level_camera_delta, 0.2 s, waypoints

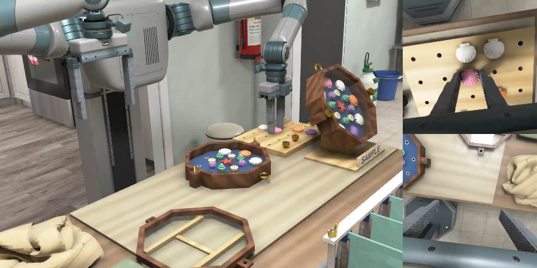R -240 300 1042, 0 100 0, -70 0 -72, 128. L 229 524 1465, 0 100 0, 69 0 72, 41. Base. Camera 566, -2 34 94, 100 5 0

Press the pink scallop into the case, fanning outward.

R500500500 L500500500500500500486 B500500500
